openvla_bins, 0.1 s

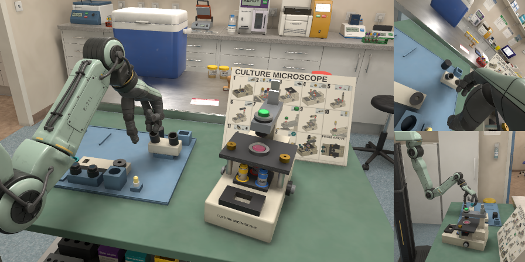R -148 1 868, 8 93 35, 43 -35 83, 63, tips 20 15 149, 31 96 150, 8 96 150, -13 49 80. Camera 561, 3 -89 -45

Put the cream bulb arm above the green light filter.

112 134 136 127 122 123 139 128 128 128 128 128 128 128 128 128 128 128 128
